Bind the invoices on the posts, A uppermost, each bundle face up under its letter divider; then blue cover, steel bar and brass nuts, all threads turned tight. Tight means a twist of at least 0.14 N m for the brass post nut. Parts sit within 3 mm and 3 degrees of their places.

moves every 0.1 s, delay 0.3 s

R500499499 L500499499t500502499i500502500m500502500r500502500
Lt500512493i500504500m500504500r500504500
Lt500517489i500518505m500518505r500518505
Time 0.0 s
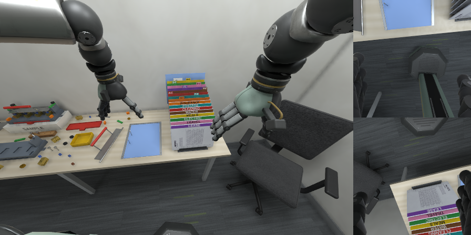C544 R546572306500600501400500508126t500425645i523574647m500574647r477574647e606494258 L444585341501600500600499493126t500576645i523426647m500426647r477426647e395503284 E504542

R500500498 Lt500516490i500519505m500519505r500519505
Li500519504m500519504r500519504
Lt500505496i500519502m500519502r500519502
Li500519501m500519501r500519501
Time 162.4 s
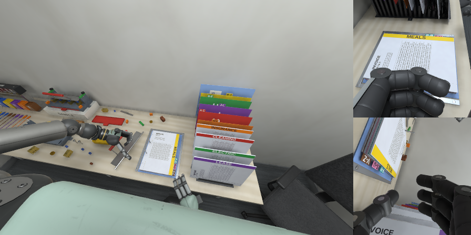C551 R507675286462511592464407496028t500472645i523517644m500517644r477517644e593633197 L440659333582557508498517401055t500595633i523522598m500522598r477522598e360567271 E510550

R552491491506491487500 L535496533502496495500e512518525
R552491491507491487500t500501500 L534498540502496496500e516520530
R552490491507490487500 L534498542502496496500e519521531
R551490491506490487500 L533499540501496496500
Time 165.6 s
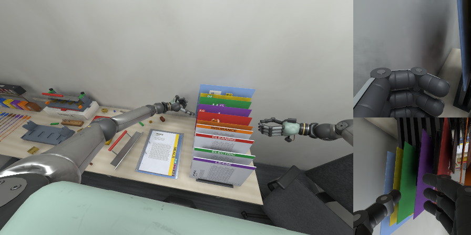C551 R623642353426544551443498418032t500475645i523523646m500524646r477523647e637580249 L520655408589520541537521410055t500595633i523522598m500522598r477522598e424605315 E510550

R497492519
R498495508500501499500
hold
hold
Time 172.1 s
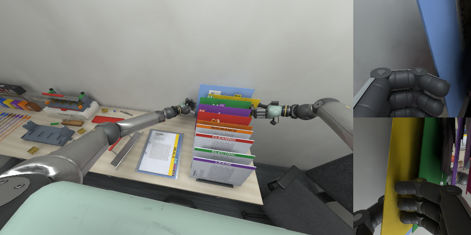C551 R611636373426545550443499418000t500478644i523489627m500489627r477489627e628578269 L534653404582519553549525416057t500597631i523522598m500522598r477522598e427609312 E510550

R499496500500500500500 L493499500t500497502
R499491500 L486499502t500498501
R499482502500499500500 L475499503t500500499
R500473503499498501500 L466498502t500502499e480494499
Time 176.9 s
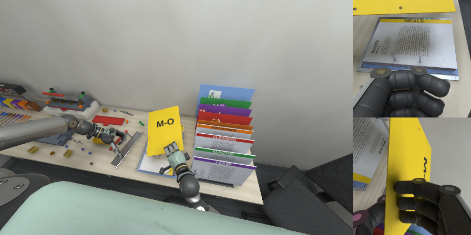C551 R491653321467530590463409517000t500477645i523488628m500488628r477488628e576642212 L426666337578563501490514402055t500594633i523522598m500522598r477522598e362570275 E510550

R490530479494510510500
R493526485496507507500
R496521491497504504500
R499514496e497501502
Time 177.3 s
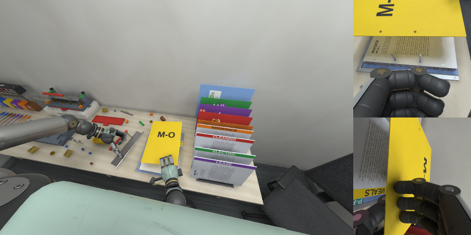C551 R485668311478536591483407533000t500477645i523488628m500488628r477488628e562642201 L426666337578563501490514402055t500594633i523522598m500522598r477522598e362570275 E510550

R501507498
hold
hold
hold
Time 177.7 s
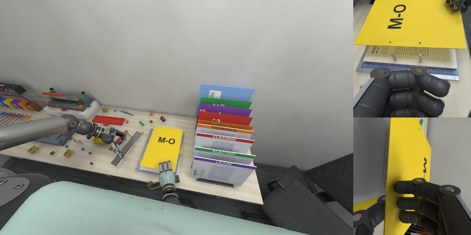C551 R483677308481538590490408537000t500477645i523488628m500488628r477488628e557641198 L426666337578563501490514402055t500594633i523522598m500522598r477522598e362570275 E510550

hold
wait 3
R502500500 L502499499
R504500500 L502500499
hold
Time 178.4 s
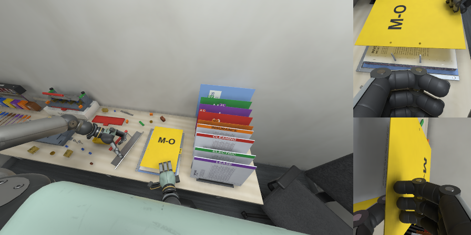C551 R483677308481539590490408537000t500477645i523488628m500488628r477488628e558641198 L426666337578563501490514402055t500594633i523522598m500522598r477522598e362570275 E510550

L501499499
hold
hold
R498500499
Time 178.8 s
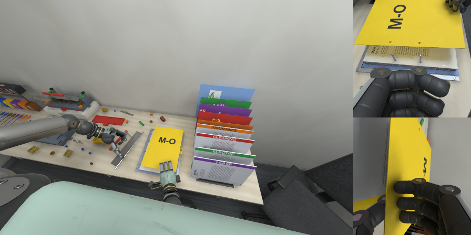C551 R484677308481538590490408537000t500477645i523488628m500488628r477488628e558641198 L426666337578563501490514402055t500594633i523522598m500522598r477522598e362570275 E510550

R495502500
R491504500
R488505500501499500500
R490504499
R493502499
R497501499
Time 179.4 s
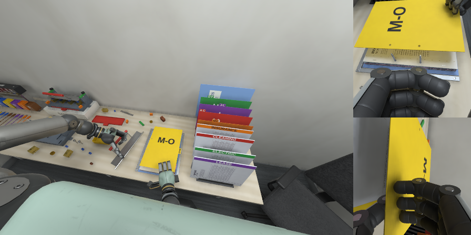C551 R482678308481538590490408537000t500477645i523488628m500488628r477488628e556641199 L426666337578563501490514402055t500594633i523522598m500522598r477522598e362570275 E510550

hold
hold
hold
hold
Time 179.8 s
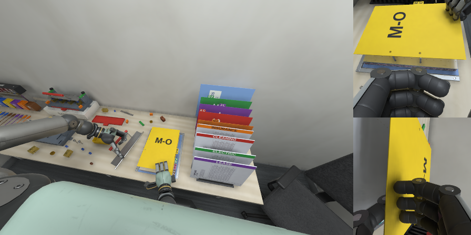C551 R478680309480538590489408537000t500477645i523488628m500488628r477488628e553641200 L427666337578563501490514402055t500594633i523522598m500522598r477522598e362570275 E510550

R501501498
R501503498
R501505499500499500500
R501506499
R501508499
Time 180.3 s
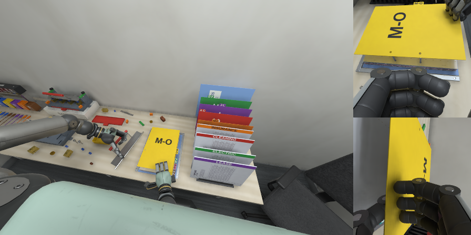C551 R478680308480538590489408537000t500477645i523488628m500488628r477488628e553641200 L426666337578563501490514402055t500594633i523522598m500522598r477522598e362570275 E510550

R501507499
R500504499
R500502499
R501500499
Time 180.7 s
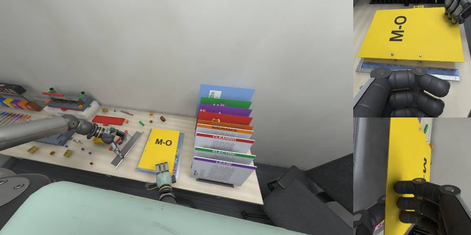C551 R478684309479538590489408537000t500477645i523488628m500488628r477488628e554642201 L426666337578563501490514402055t500594633i523522598m500522598r477522598e362570275 E510550

hold
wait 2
R501504499
R501508499499500501500
R500509499
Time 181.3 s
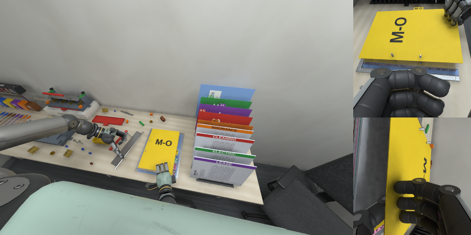C551 R478685309479538590489408537000t500477645i523488628m500488628r477488628e553642201 L426666337578563501490514402055t500594633i523522598m500522598r477522598e362570275 E510550

R500508499499500500500
R501504499
R501501499
hold
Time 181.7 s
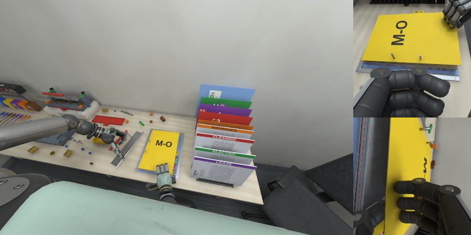C551 R478688308479540589490408538000t500477645i523488628m500488628r477488628e553642201 L426666337578563501490514402055t500594633i523522598m500522598r477522598e362570275 E510550

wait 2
Rt500517493i500499499m500499499r500499499
Rt500501500i500499500m500499500r500499500
Rt500499500i500501500m500500501r500501500
Rm500501501
R500499495t500500499
R499499490t500499499i500503502m500503501r500503502
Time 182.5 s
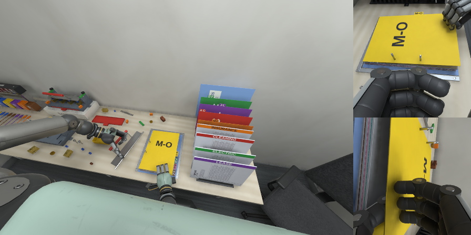C551 R478689308479540589489408539000t500476645i523488628m500488628r477488628e553642201 L426666337578563501490514402055t500594633i523522598m500522598r477522598e362570275 E510550

R498498482t500496500i500513509m500512507r500512508
R498497475t500495500i500512508r500511507
R505495473501499498500i500508505
R514492474503496496500i500503501e524496488
